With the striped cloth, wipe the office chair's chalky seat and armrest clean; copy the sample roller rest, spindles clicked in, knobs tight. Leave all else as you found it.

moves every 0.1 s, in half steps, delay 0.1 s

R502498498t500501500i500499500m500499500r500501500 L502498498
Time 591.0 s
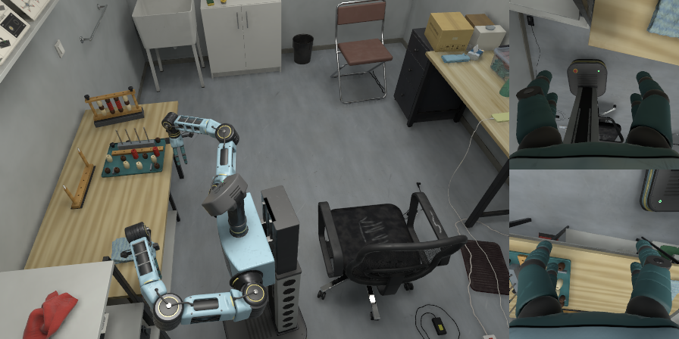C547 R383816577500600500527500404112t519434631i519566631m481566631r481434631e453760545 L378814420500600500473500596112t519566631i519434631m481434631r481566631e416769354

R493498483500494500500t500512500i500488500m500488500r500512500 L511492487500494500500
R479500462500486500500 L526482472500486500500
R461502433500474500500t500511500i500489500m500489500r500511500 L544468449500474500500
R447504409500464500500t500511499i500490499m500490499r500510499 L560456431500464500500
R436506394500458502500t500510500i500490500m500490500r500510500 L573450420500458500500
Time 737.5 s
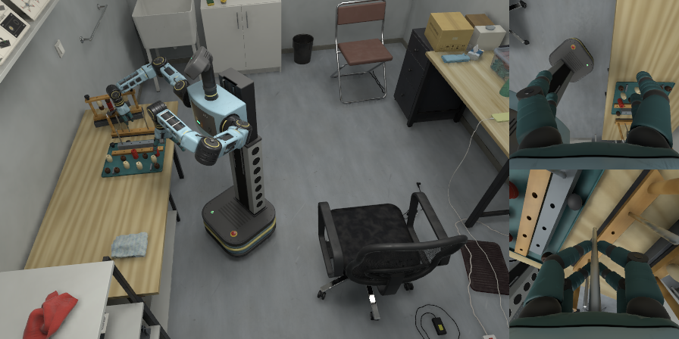C547 R287832674507600505435501576003t519491631i519511630m481507631r481495631e351762704 L382779550500600500400500492112t519566631i519434631m481434631r481566631e439740501

R492532544
R499528516
hold
hold
hold
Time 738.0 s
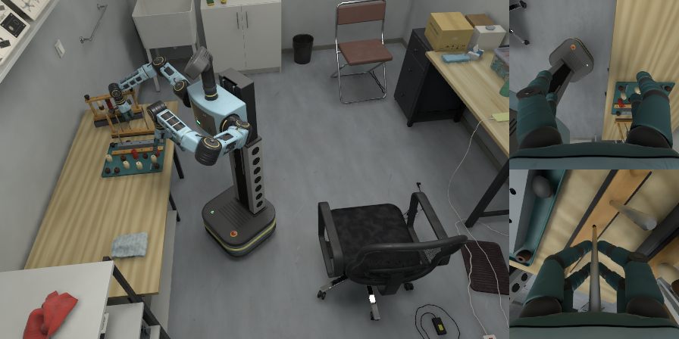C547 R285838682507600505435500576003t519491631i519511630m481507631r481495631e351762704 L382779550500600500400500492112t519566631i519434631m481434631r481566631e439740501

hold
R504500500
R504504500
R504506500
R504508498
R504508498
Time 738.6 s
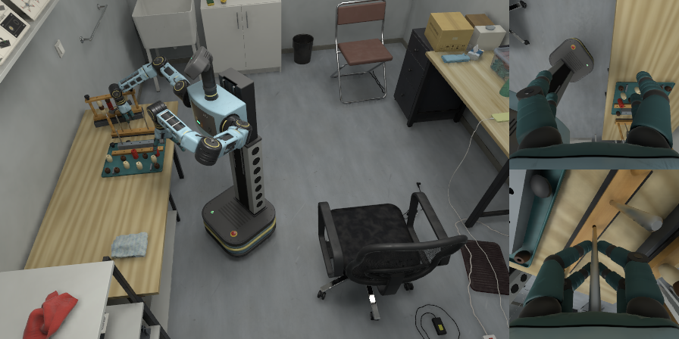C547 R285839682506600505435500576003t519491631i519511630m481507631r481495631e351762704 L382779550500600500400500492112t519566631i519434631m481434631r481566631e439740502

R504510500
R504510500
R502510500
R502510500
R502510500
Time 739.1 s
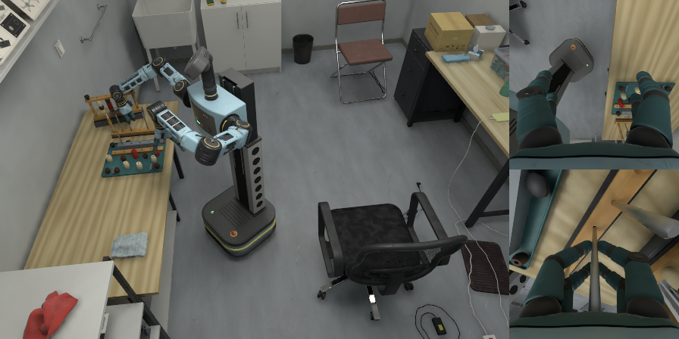C547 R285841682506600505435500576003t519491631i519511630m481507631r481495631e350763703 L382779550500600500400500492112t519566631i519434631m481434631r481566631e439740501

R504510500
R504510500
R502512500
R502512500
R502510498
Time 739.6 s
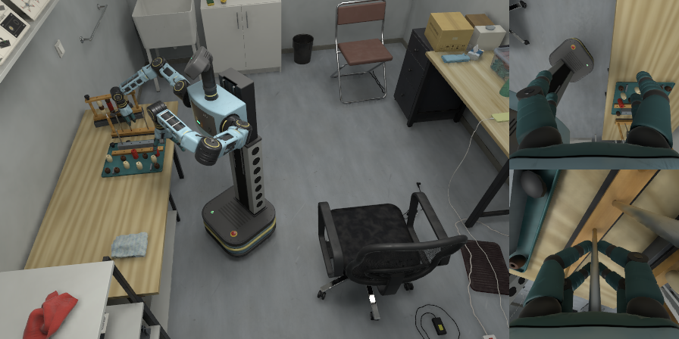C547 R285844682506600505435500576003t519491631i519511630m481507631r481495631e349763703 L382779550500600500400500492112t519566631i519434631m481434631r481566631e439740501

R504510498
R504508498
R502508500
R502498500
hold
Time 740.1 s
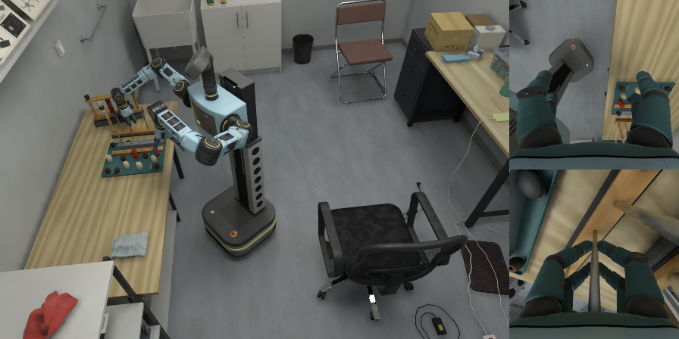C547 R285845682506600505435500576003t519491631i519511630m481507631r481495631e349763703 L382779550500600500400500492112t519566631i519434631m481434631r481566631e439740502

hold
hold
hold
hold
R502502500
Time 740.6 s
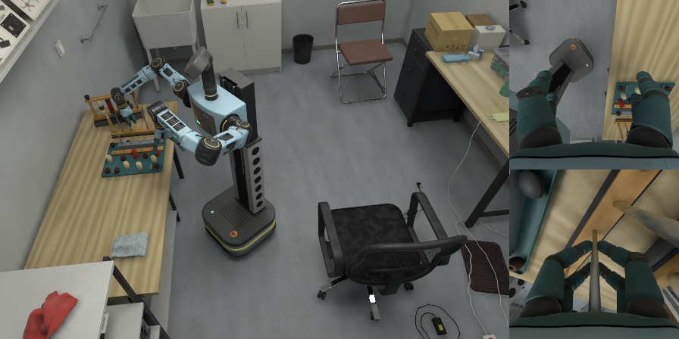C547 R285845682506600505435500576003t519491631i519511631m481507631r481495631e349763703 L382779550500600500400500492112t519566631i519434631m481434631r481566631e439740502

R502506500
R502508500
R502510500
R502512500
hold
hold
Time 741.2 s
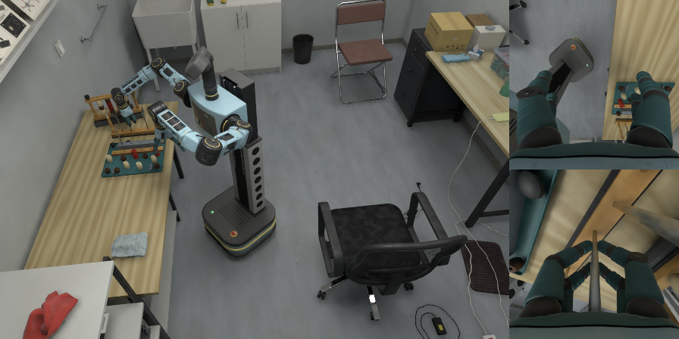C547 R285846682505600505435500576003t519491631i519511630m481507631r481495631e349763702 L382779550500600500400500492112t519566631i519434631m481434631r481566631e439740502

hold
hold
R500500500500500500500
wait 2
R502500500
hold
R502498500
